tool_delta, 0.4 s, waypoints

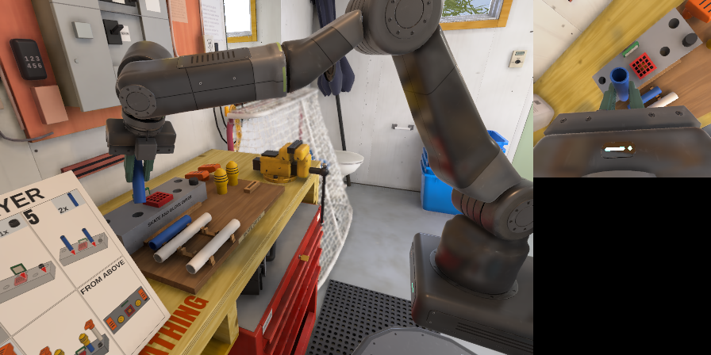R -271 212 525, -38 89 26, 81 18 56, 21. Base. Camera 376, -1 39 92, 100 3 0

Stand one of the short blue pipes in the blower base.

R514486526491519479479 B500500500
